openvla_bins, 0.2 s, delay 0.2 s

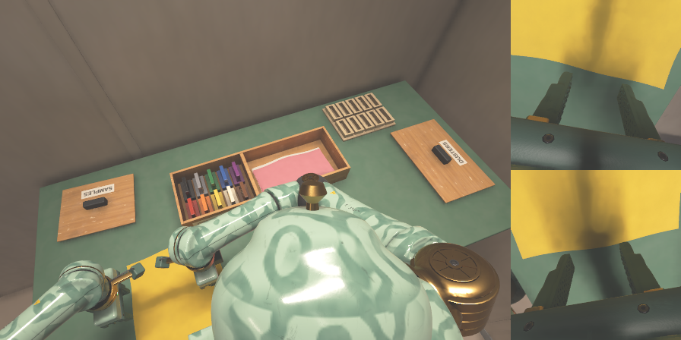R -120 264 764, 4 53 85, -36 -78 51, 53. L -323 336 727, 4 55 83, 36 77 -53, 52. Base. Camera 870, -4 -54 -84

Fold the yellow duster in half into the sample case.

130 135 139 128 128 128 122 130 134 140 128 128 128 122 128 128 128
